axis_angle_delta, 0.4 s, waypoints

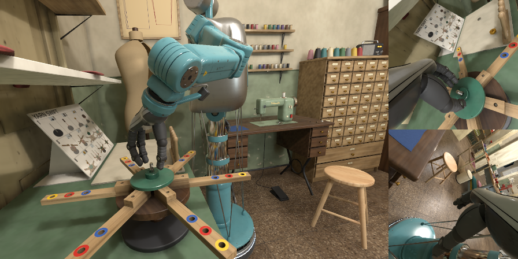R 2 -254 0, 3 28 -96, -100 -4 -4, 96, tips 15 -12 123, 21 106 124, 4 106 125. L 77 689 166, 0 1 -100, -94 35 1, 40, tips 15 -19 124, 24 -74 125, 7 -74 125. Base. Camera -113 1040 329, 23 -95 -24, -97 -22 -5

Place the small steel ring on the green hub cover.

right thumb: 0.0 0.0 0.0
left position: 0.0 0.0 0.0; gripper: 6.1; thumb: 0.0 2.8 0.0; index: -0.5 -2.6 0.1; middle: -0.1 3.0 -4.0
base: 0.0 0.0 0.0
